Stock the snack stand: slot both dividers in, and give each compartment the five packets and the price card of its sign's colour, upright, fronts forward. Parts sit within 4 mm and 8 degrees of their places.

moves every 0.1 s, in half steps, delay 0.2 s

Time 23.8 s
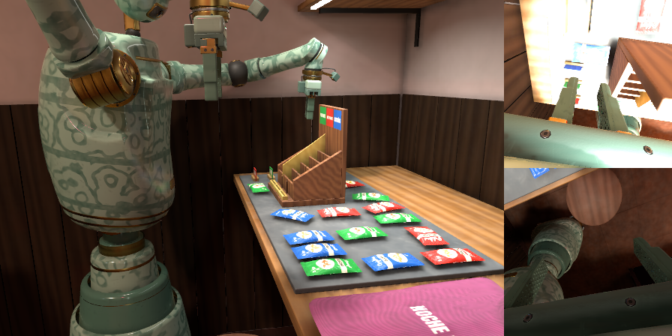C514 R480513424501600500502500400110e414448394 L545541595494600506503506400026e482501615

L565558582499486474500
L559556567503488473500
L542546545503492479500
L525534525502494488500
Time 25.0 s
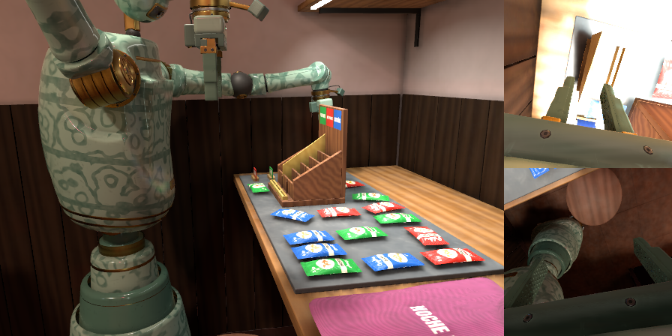C514 R480513424501600500502500400110e414448394 L564558619513599502515500401034e485511611

L502552500
L500546500
L500532500
L500516500
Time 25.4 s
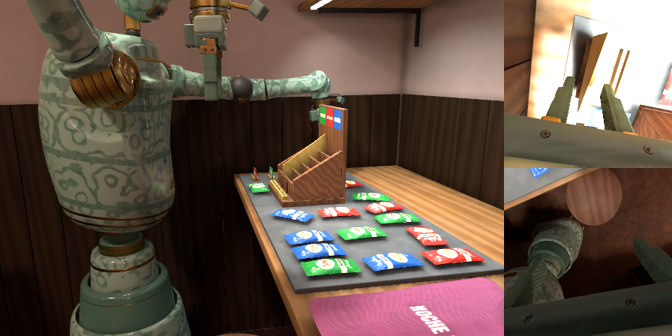C514 R480513424501600500502500400110e414448394 L564567619514599502515500401034e484515610

hold
hold
hold
L498498500500502500466
hold
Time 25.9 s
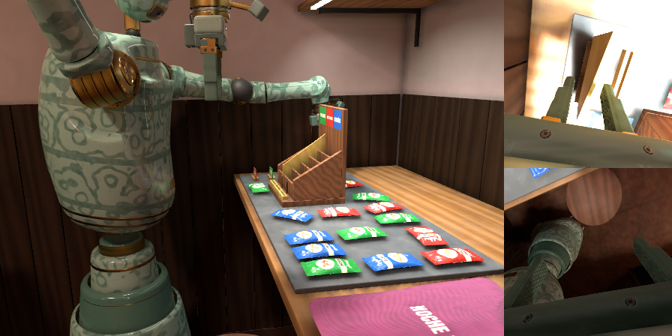C514 R480513424501600500502500400110e414448394 L564570619514599502515500401034e484517610

hold
hold
hold
hold
L500482500
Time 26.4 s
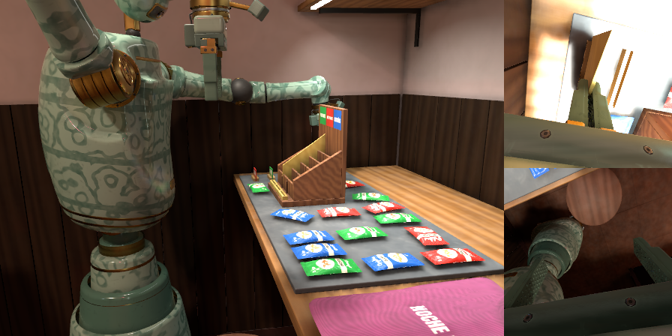C514 R480513424501600500502500400110e414448394 L564570619514599502514500401003e484517610

L500460500502498500500
L495432493502496502500
L486412484505494505500
L469400462509486511500e497454510
L454396440514478516500
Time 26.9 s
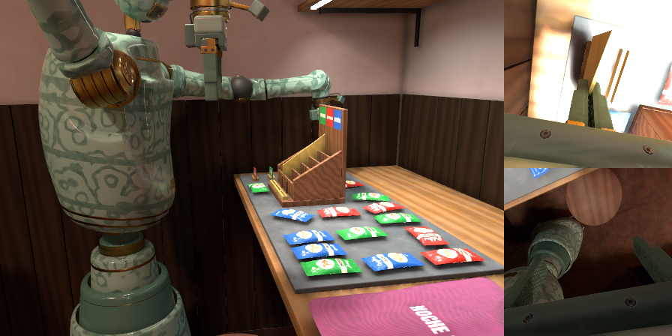C514 R480513424501600500502500400110e414448394 L564563618514599503516501401003e484514611

L441402421516474518500
L436410412516474518500
L433420406516476514500
L430428400511478509500e495410493
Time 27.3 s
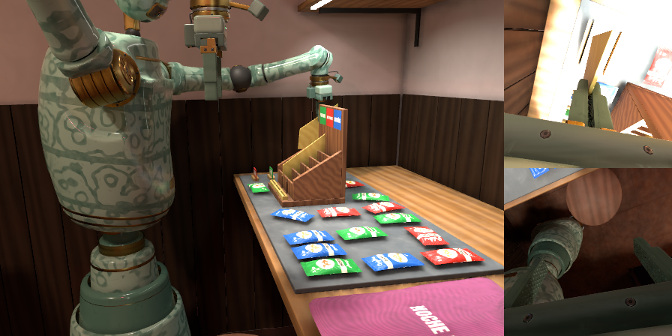C514 R480513424501600499502499400110e415448394 L557545609505599511526509404003e484505612

L427438393506482503500
L427448389502488500500
L434462380495496495500
L443478372489504491500
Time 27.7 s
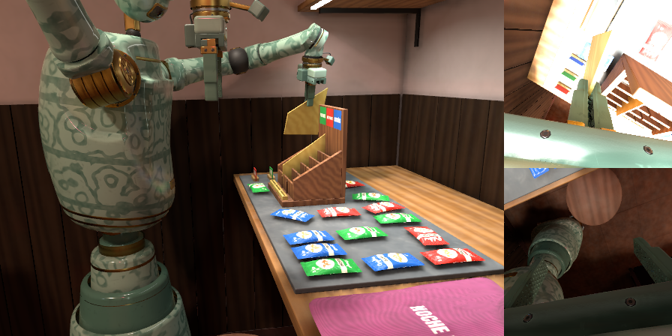C514 R480513424501600500502500400110e415448394 L542528587496598522541522411003e483488611

L464498366485516490500e518500471
L488516366482528486500e531534462
L517538381480536486500
L534550403482538486500
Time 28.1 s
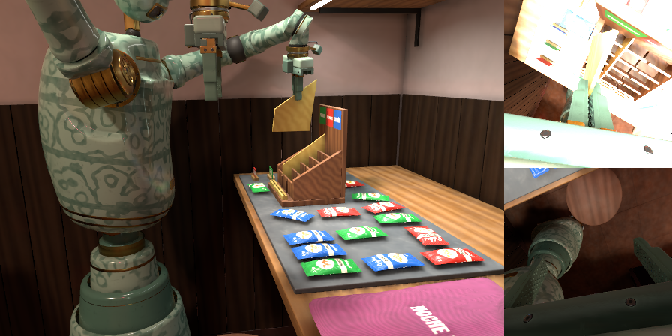C514 R480513424501600500502500400110e415448394 L531523561502599517539514409003e484481607

L537546441489528491500
L529534472493516495500
L515520490
hold
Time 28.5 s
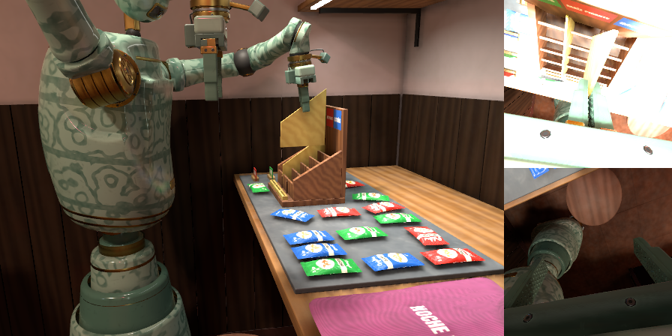C514 R480513424501600500502500400110e415448394 L536531542513599504518502402003e490493599

hold
hold
L502500500
L506504499
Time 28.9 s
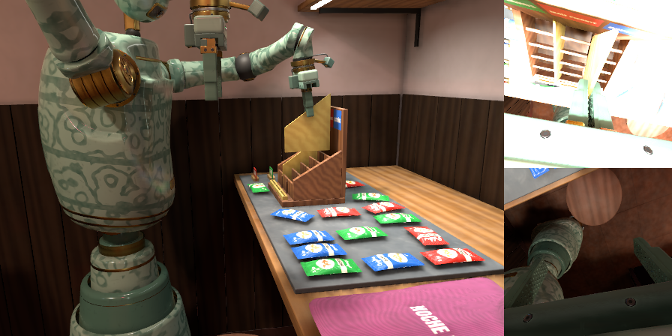C514 R480513424501600500502500400110e415448394 L538534541514599502515500401003e491496598

L508506499
L508508499
L506506501
L504504501
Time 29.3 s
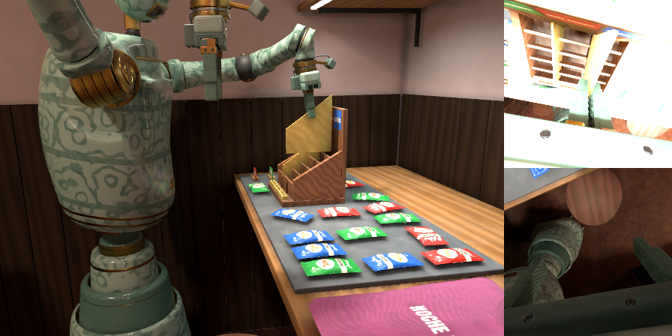C514 R480513424501600500502500400110e415448394 L539535540514599502515500401003e491497597

L500504500
L498508500
L498510500
L500510500
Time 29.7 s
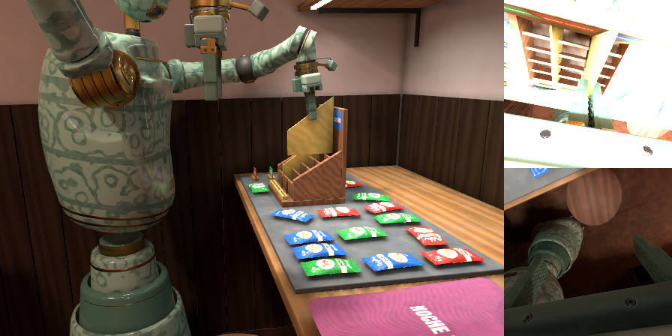C514 R480513424501600500502500400110e415448394 L540536540514599502515500401003e492498597

L500510500
L500510500
L498510500
L498510500
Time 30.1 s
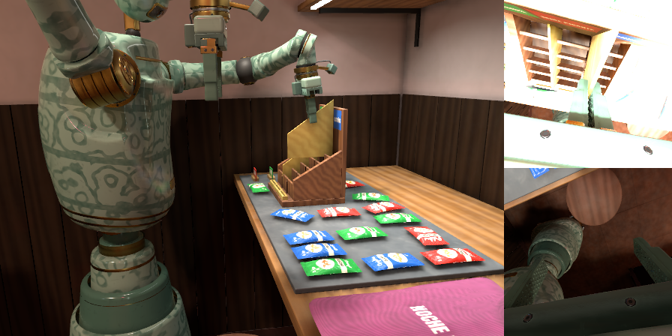C514 R480513424501600500502500400110e415448394 L540539540514599502515500401003e492499597

L500510500
L500510500
L498510500
L498512500
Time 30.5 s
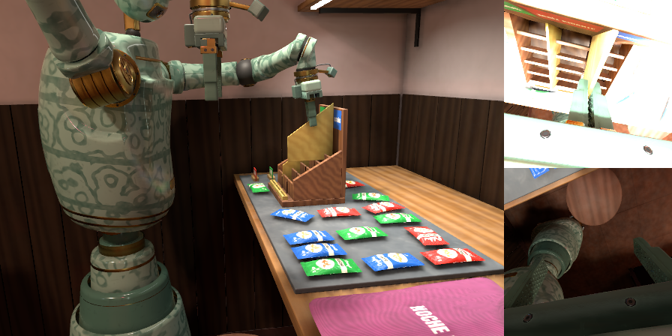C514 R480513424501600500502500400110e415448394 L540541540514599502515500401003e492501597

L500512500
L500510500
L500510500
L498510500
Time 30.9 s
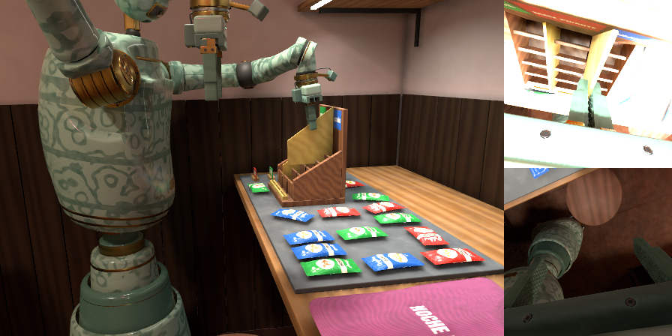C514 R480513424501600500502500400110e415448394 L540544540514599502515500401003e492503598

L498510500
L498510500
L500510500
L500510500
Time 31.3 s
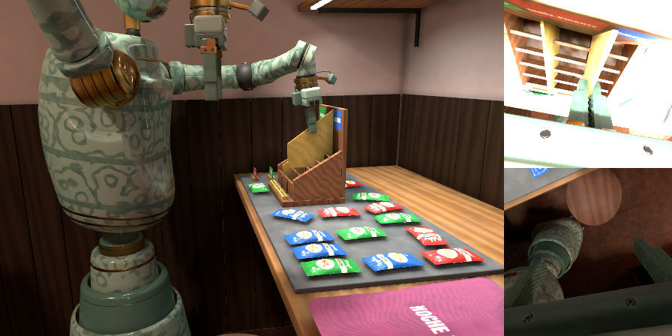C514 R480513424501600500502500400110e415448394 L540546540514599502515500401003e492504598

L500510500
L498510500
L498510500
L500512500
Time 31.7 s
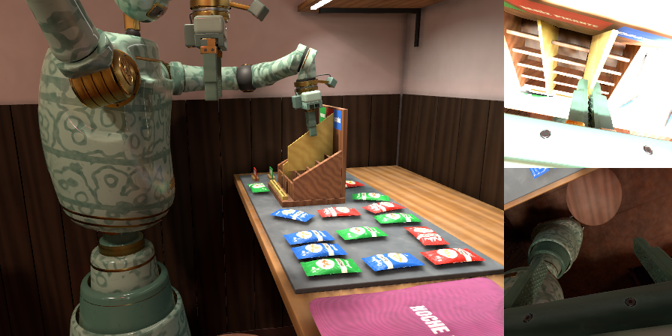C514 R480513424501600500502500400110e415448394 L540548540514599502515500401003e492506598

L500510502e500518498
L500510500e498516500
L498510500
L498510500
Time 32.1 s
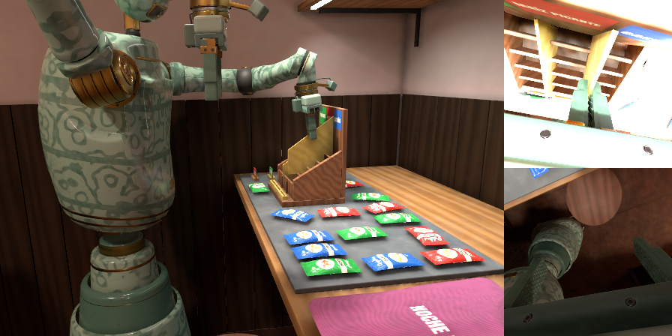C514 R480513424501600500502500400110e415448394 L540551541514599502515500401003e491508598

L500510500
L500512500
L500512500
L498510500
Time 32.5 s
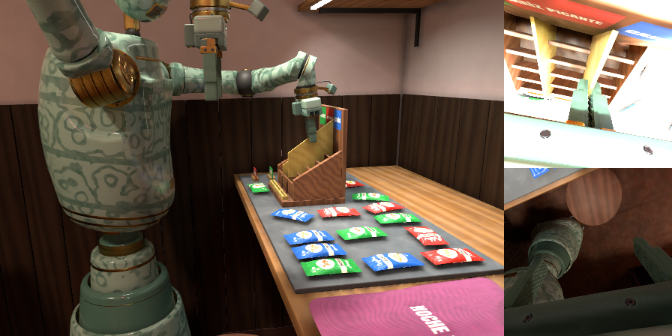C514 R480513424501600500502500400110e415448394 L540553541514599502515500401003e491510598

L498508500
L498510500
L500510500
L500510500
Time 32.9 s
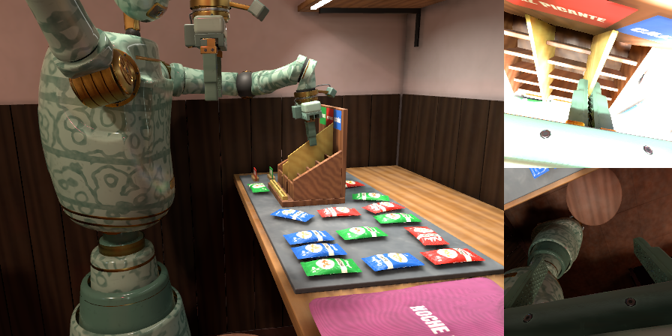C514 R480513424501600500502500400110e415448394 L540555541514599502515500401003e491511598

L498510500
L498512500
L498512500
L500510500
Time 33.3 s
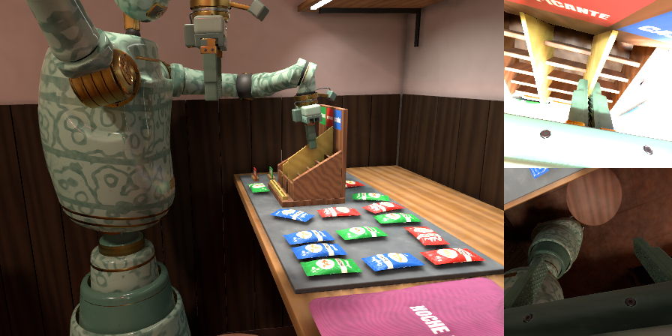C514 R480513424501600500502500400110e415448394 L540558541514599502515500401003e491513598

L500510500
L500510500
L498512500
L498512500
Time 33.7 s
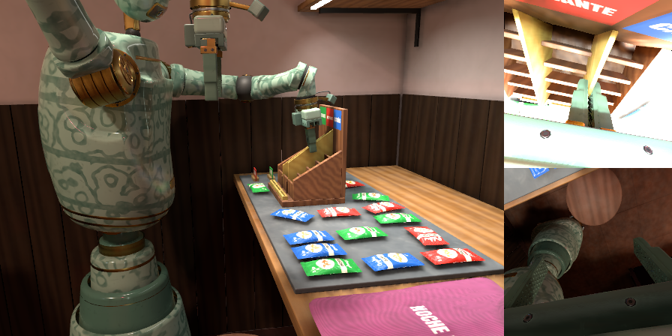C514 R480513424501600500502500400110e415448394 L540560541514599502515500401003e491514598

L498510500
L500510500
L500510500
L500510500
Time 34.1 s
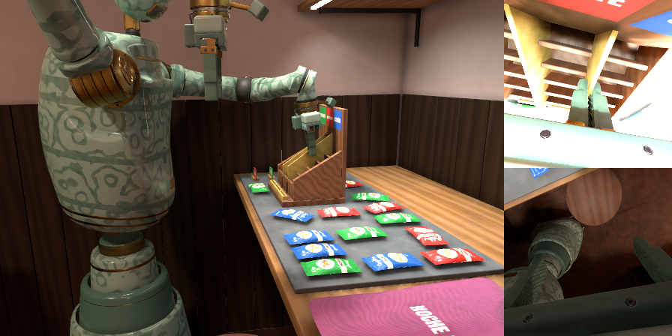C514 R480513424501600500502500400110e415448394 L540563541514599502515500401003e490516598

L498510500
L498512500
L498510500
L498498500
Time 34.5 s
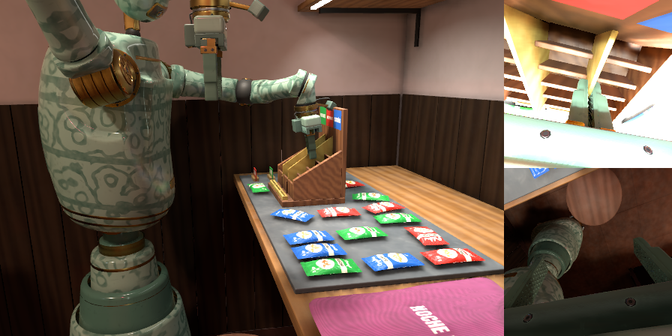C514 R480513424501600500502500400110e415448394 L540566541514599502515500401003e490517598

hold
L500498500
hold
hold
hold
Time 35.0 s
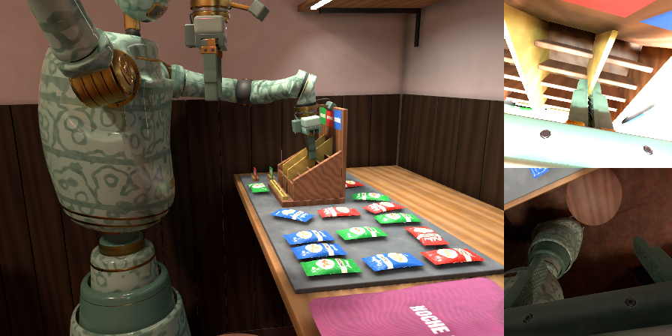C514 R480513424501600500502500400110e415448394 L540566541514599502515500401003e490518598

L498498500500500500523
hold
hold
L500500500
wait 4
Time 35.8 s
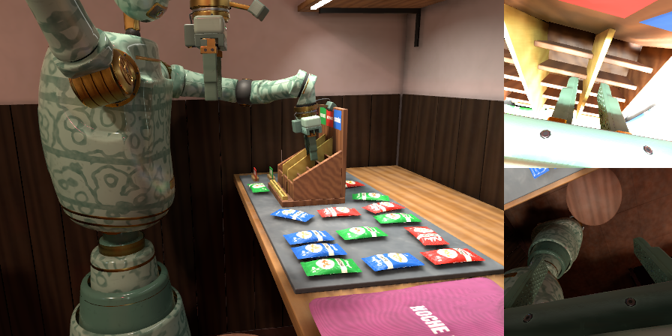C514 R480513424501600500502500400110e415448394 L540566541514599502515500401026e490518598

hold
hold
hold
hold
L498482500
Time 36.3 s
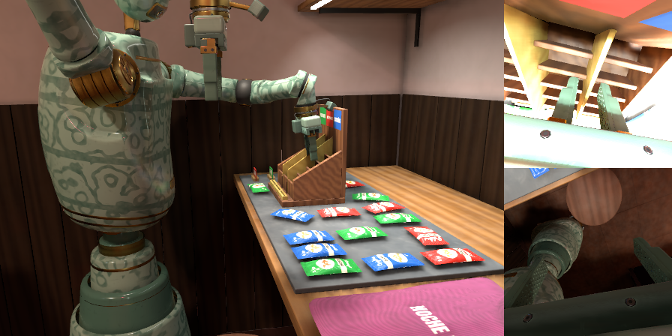C514 R480513424501600500502500400110e415448394 L540566541514599502515500401026e490518598

L494464501502500498500
L478454503505496493500
L458456505511494491500
L425468512521498489500
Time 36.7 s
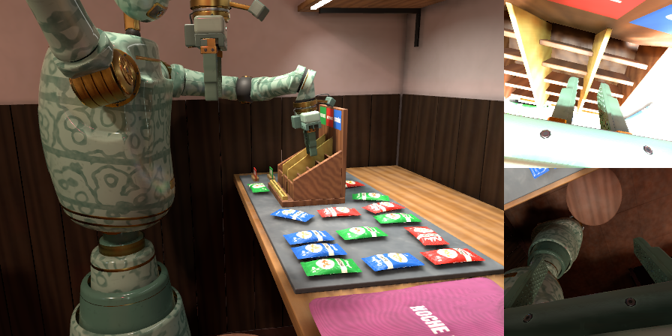C514 R480513424501600500502500400110e415448394 L539561541515599503515501401026e490515598

L395482516531504490500
L373508519534518502500
L367532519535530518500e503476494
L372556521530538530500e505506489
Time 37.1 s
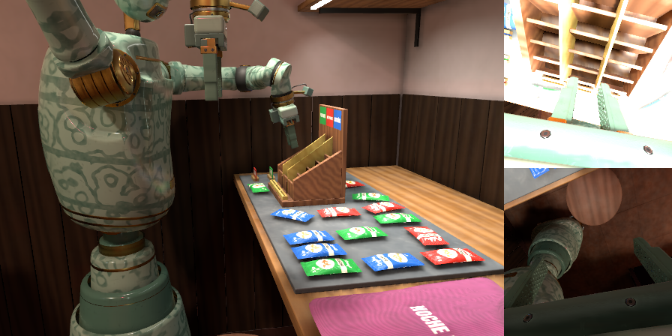C514 R480513424501600500502500400110e415448394 L522556543523596519515516402026e490506602

L380572522527542537500e504530487
L386586521523544539500e503554490
L390596521520544542500
L402602521515540538500
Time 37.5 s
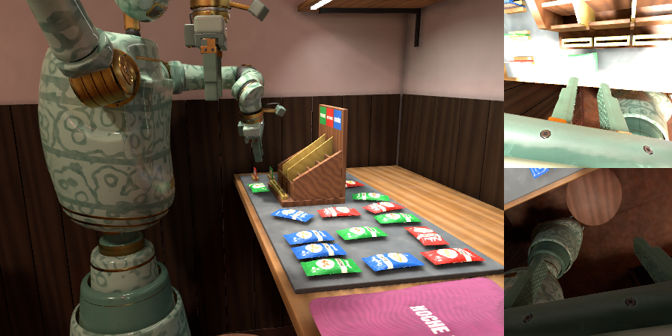C514 R480513424501600500502500400110e415448394 L500566547513594532488534407026e490505601

L412606524511536535500
L420612523508532531500e470606502
L424616524508528527500e458612503
L433618525507524521500e448608505
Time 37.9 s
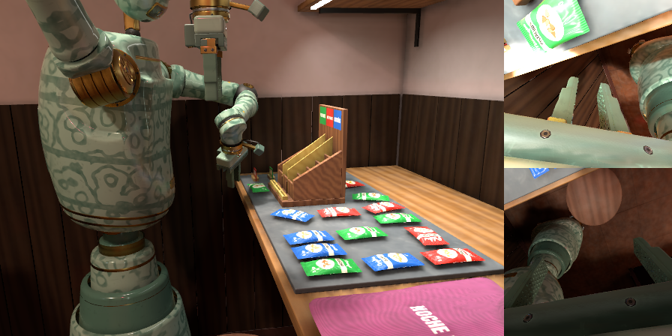C514 R480513424501600500502500400110e415448394 L477590552498591542449535421026e489521599

L439620526506522515500e440600504
L447624525507516509500e434594503
L453626526506512503500e429586499
L459626526507508495500e429576495
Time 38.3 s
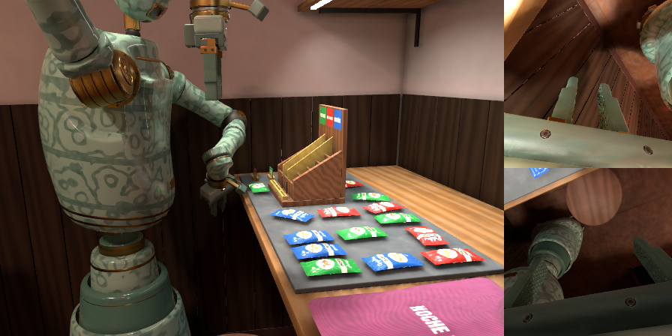C514 R480513424501600500502500400110e415448394 L464615557492587548432530433026e479544600

L465628527507504489500
L471628528506502483500
L477626527505498477500
L485612524505496473500
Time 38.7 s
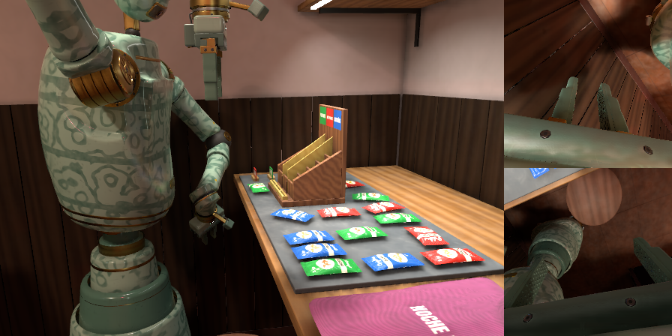C514 R480513424501600500502500400110e415448394 L456638562496585553430535438026e464560598

L490594519503494473500
L494574515501494478500e473526463
L496560513501496480500e479522464
L499534506500498488500
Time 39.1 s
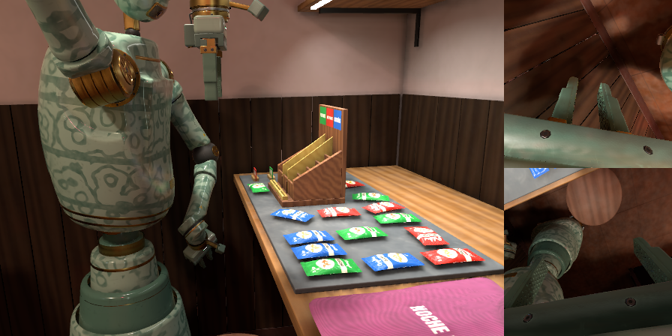C514 R480513424501600500502500400110e415448394 L452662567509582557438549439026e453570591

L500512502
hold
hold
hold
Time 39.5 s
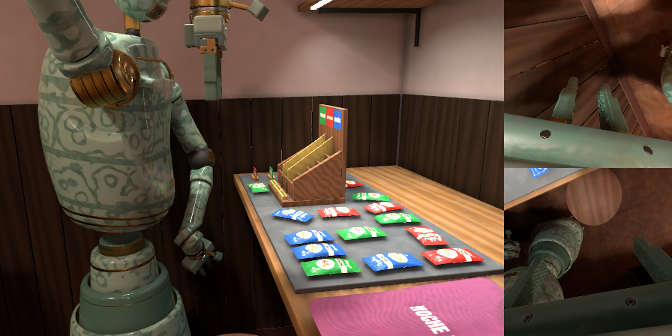C514 R480513424501600500502500400110e415448394 L452670569515580558444555438026e450573586

hold
R498490500e498490502 L500492500e479498507
R498476500e495472505 L502478500e455490514
R496460501e493454509 L500462500500500498500e444478515
R496450501500500498500e492444513 L498450502e442470516
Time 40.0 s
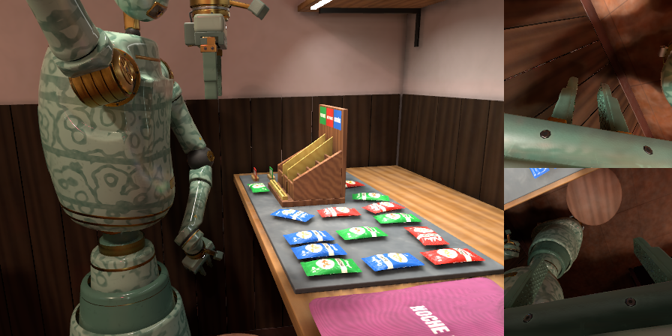C514 R480512424501600500502500400110e414448394 L452669569514580558444555438026e449573587

R498444500e495450505 L498444500e442464516
R498452500e499450504 L500452502e452464506
R500454500e499450504 L500454500e458464500
R500456500e499448508 L498456500500500500500e463464497
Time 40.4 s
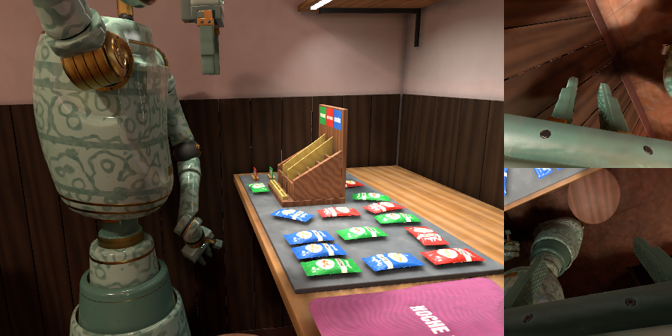C514 R479501424502600500502500400110e413437396 L452659569515580558444555438026e438567590

R500454500e501452504 L498454500e461464497
R500456500e501452504 L498456500e461464495
R502458500e501450506 L498458498e462464491
R502460500e501446510 L498458498e460464487
